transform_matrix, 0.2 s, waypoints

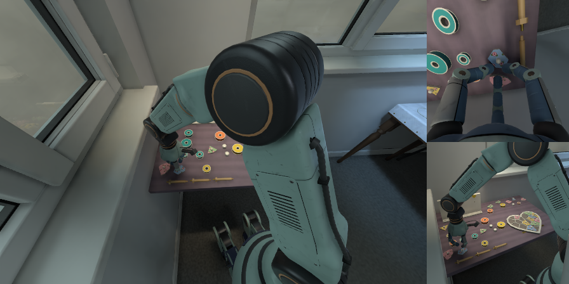R 400 227 69, 0 0 -100, -50 86 0, 18, tips 0 -17 146, 15 9 147, -15 8 146. Base. Camera 53 184 632, 57 -21 -79, -35 -94 0
matrix: -0.864 -0.504 0.004 0.400 -0.504 0.864 0.003 0.227 -0.005 0.000 -1.000 0.069; gripper: 0.018; thumb: 0.000 -0.017 0.146; index: 0.015 0.009 0.147; middle: -0.015 0.008 0.146
base: 0.000 0.000 0.000

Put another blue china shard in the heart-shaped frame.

matrix: -0.864 -0.503 0.005 0.401 -0.503 0.864 0.004 0.227 -0.006 0.001 -1.000 0.068
